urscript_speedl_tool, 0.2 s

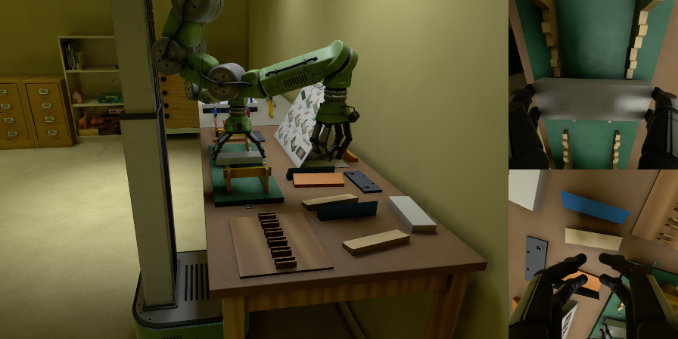R 212 331 941, 0 100 0, -88 0 -47, 17, tips 18 -17 146, 18 16 146, -18 17 147, -18 -17 147. L -54 432 1198, 0 100 -1, 99 0 15, 126, tips 18 86 139, 18 -87 138, -18 -87 138, -18 87 139. Base. Camera 1259, 0 37 93, 100 0 0

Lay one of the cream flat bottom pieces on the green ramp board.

speedl(in_tool([0.000, 0.000, 0.000, 0.00, 0.00, 0.00]), a=5) # right
rq_move(220) # right
set_thumb([0.000, 0.000, 0.000]) # right
set_index([0.000, 0.000, 0.000]) # right
set_middle([0.000, 0.000, 0.000]) # right
set_ring([0.000, 0.000, 0.000]) # right
speedl(in_tool([0.007, -0.002, 0.005, 0.00, 0.00, 0.00]), a=5) # left
rq_move(0) # left
set_thumb([0.000, 0.000, 0.000]) # left
set_index([0.000, 0.000, 0.000]) # left
set_middle([0.000, 0.000, 0.000]) # left
set_ring([0.000, 0.000, 0.000]) # left
set_base([0.000, 0.000, 0.00])
